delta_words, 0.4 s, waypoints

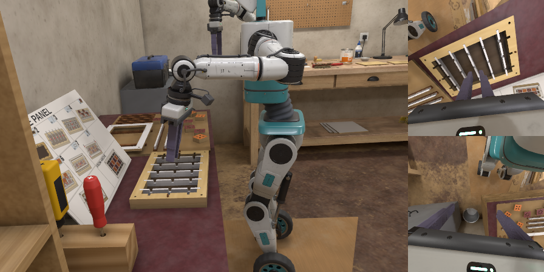R 62 169 1686, 0 100 0, -23 0 -97, 128. L -113 366 829, -20 98 5, -27 -1 -96, 20. Base. Camera 450, -2 35 94, 100 5 0

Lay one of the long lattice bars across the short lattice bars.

R right 0 L left 29 up 30 away 116 tipnear 1 cw 26 tipright 3 B500500500
